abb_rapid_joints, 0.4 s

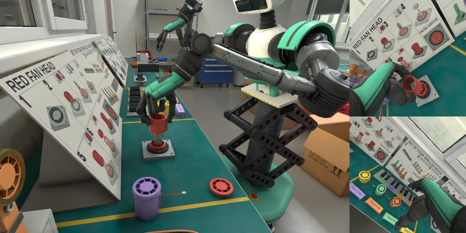R joints 101 56 -53 127 -108 103 -119, 481 -169 256, 0 0 -100, 100 0 0, 96, tips 15 -12 123, 21 106 124, 4 106 125, -13 107 122, -28 104 102. L joints 76 53 -48 94 56 -75 26, 654 278 109, 1 0 -100, -100 8 -1, 45, tips 15 -15 125, 24 -76 126, 6 -74 125, -10 -41 61, -22 -40 55. Torso joints 134. Camera 772 768 340, -29 -87 -40, -95 31 3
T_ROB_R: MoveAbsJ [100.8,56.1,-52.5,126.5,-107.7,103.3,-119.2], vmax, fine, tool0;
T_ROB_R: g_MoveTo 96.0;
T_ROB_R: Set_thumb [14.9,-12.0,123.1];
T_ROB_R: Set_index [21.1,105.6,124.2];
T_ROB_R: Set_middle [3.9,106.3,125.3];
T_ROB_R: Set_ring [-12.5,106.7,121.6];
T_ROB_R: Set_little [-28.2,104.3,102.2];
T_ROB_L: MoveAbsJ [76.3,52.8,-47.5,93.6,56.2,-74.5,26.2], vmax, fine, tool0;
T_ROB_L: g_MoveTo 44.5;
T_ROB_L: Set_thumb [14.5,-15.4,124.7];
T_ROB_L: Set_index [24.0,-75.6,125.7];
T_ROB_L: Set_middle [6.1,-74.2,125.1];
T_ROB_L: Set_ring [-9.7,-41.1,61.0];
T_ROB_L: Set_little [-21.6,-40.4,55.1];
Set_torso [134.3];

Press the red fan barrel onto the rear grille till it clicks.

T_ROB_L: MoveAbsJ [75.2,52.5,-47.5,92.5,56.6,-73.3,25.8], vmax, fine, tool0;
T_ROB_L: g_MoveTo 27.2;
T_ROB_L: Set_thumb [18.6,-54.1,112.3];
T_ROB_L: Set_index [21.5,-54.1,120.3];
T_ROB_L: Set_middle [5.4,-54.5,118.7];
T_ROB_L: Set_ring [-9.7,-42.3,57.1];
T_ROB_L: Set_little [-21.6,-41.4,53.1];
